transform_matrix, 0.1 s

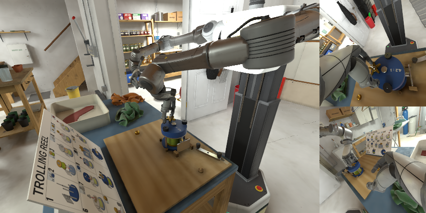R 537 -301 213, -41 71 -57, 87 50 0, 21, tips 14 25 134, 17 77 135, 7 47 80, -11 44 71. L 552 15 146, 4 3 -100, 82 57 5, 36, tips 13 -14 134, 15 -86 135, 7 -47 80, -11 -44 71. Base. Camera 852 559 498, -39 -82 -43, -89 44 -4
right matrix: -0.284 0.866 -0.411 0.537 0.496 0.500 0.710 -0.301 0.820 -0.002 -0.572 0.213; gripper: 0.021; thumb: 0.014 0.025 0.134; index: 0.017 0.077 0.135; middle: 0.007 0.047 0.080; ring: -0.011 0.044 0.071
left matrix: -0.568 0.822 0.038 0.552 0.823 0.567 0.034 0.015 0.007 0.050 -0.999 0.146; gripper: 0.036; thumb: 0.013 -0.014 0.134; index: 0.015 -0.086 0.135; middle: 0.007 -0.047 0.080; ring: -0.011 -0.044 0.071
base: 0.000 0.000 0.000

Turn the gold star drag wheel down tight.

right matrix: -0.284 0.866 -0.411 0.537 0.496 0.500 0.710 -0.301 0.821 -0.002 -0.572 0.213; thumb: 0.014 0.024 0.134; index: 0.016 0.077 0.135
left matrix: -0.564 0.826 0.002 0.547 0.826 0.564 0.008 0.008 0.006 0.006 -1.000 0.145; gripper: 0.023; thumb: 0.014 -0.023 0.134; index: 0.016 -0.078 0.135; middle: 0.007 -0.047 0.079; ring: -0.011 -0.043 0.071
